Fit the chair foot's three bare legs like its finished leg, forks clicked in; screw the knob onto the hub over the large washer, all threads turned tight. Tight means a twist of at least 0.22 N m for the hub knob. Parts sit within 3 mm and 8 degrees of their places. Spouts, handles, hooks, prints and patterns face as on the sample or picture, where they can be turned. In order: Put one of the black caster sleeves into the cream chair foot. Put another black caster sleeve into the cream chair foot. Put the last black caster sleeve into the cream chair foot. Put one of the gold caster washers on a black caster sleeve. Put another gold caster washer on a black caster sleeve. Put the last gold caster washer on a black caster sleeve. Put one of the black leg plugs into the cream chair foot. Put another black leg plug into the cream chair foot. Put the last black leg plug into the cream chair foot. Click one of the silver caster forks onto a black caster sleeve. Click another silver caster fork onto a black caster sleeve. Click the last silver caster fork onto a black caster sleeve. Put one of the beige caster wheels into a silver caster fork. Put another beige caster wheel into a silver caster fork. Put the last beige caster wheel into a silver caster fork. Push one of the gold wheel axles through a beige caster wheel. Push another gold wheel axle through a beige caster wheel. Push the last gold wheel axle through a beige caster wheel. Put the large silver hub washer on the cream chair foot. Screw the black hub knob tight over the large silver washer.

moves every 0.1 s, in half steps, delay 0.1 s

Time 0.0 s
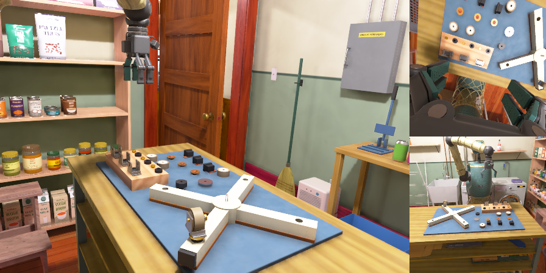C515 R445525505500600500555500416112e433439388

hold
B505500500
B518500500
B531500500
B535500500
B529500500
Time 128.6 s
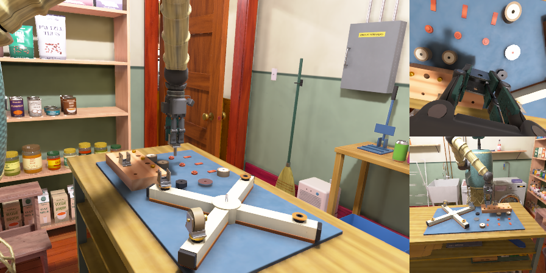C515 R481574516500600501546501411035e477437425

R600500464499504498500e534522452
R600500464501504497500e531520454
R600500462499504498500e530524456
R601500462499506498500e531526458
R602502463
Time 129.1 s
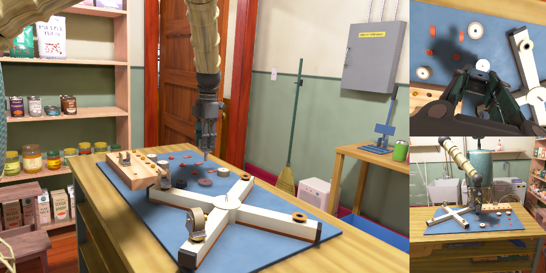C515 R509574506500600500542500409035e487445412

R601502466502504499500
R595508467502506499500
R589510468e523536475
R572514474499502498500e520534481
R552516479499502498500
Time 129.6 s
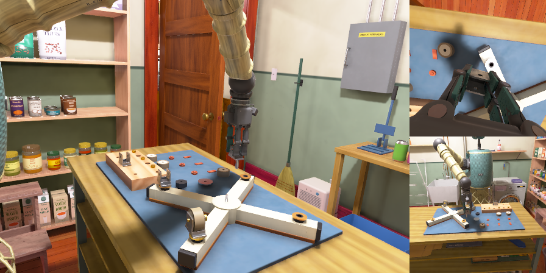C515 R534577497500600501539501408035e493454404

R529514490
R510510497
hold
hold
R498498501
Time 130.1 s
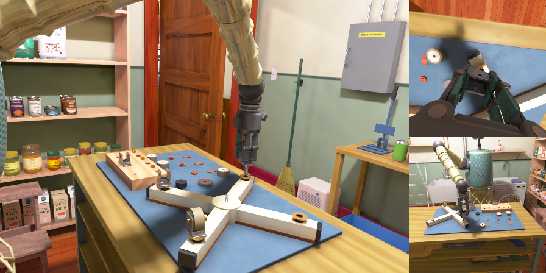C515 R539579496501600501538500408035e494456404

hold
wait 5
R498500501
R499502503
R499502503
R498502501
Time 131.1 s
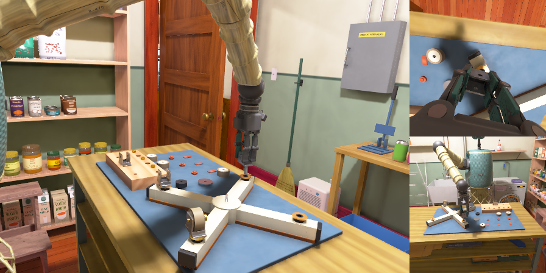C515 R539580496501600501538500408035e494456404

R498504501
R498506501
R500508500
R500508500
R500506500
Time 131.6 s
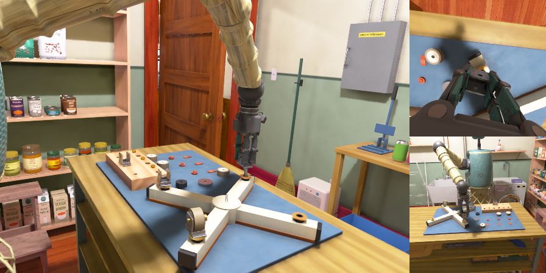C515 R538582496501600501538500408035e495457405

R498502501
R498500501
hold
hold
R500514500
R500528500
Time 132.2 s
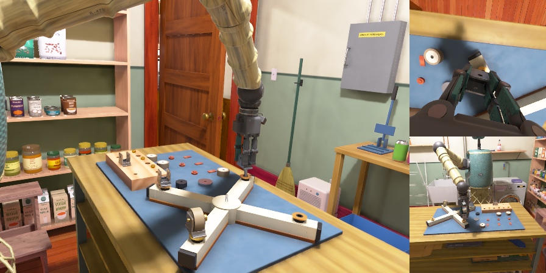C515 R538584496501600501538500408035e495458406

R498536501
R498534501e508522503
R498528501
R498522501
R498528501
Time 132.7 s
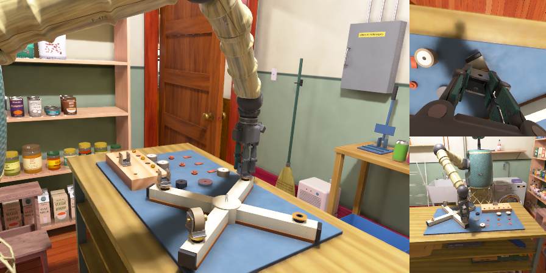C515 R539590496501600500538500408035e496463407

R498534501
R498536501
hold
hold
R498524501
R498512501
